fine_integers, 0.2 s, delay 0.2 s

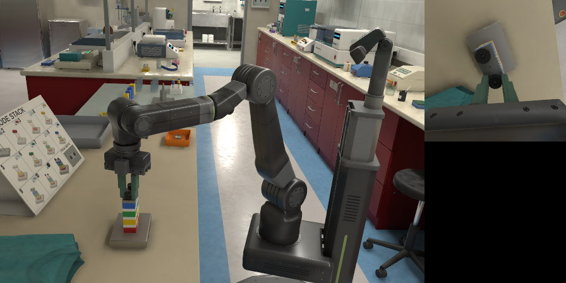R 467 366 146, 0 0 -100, -100 2 0, 22. Base. Camera 65 1204 664, 20 -91 -37, -97 -23 4
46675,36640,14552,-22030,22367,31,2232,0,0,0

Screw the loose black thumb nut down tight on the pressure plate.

46714,36691,14577,-21100,23195,88,1286,5,14,1
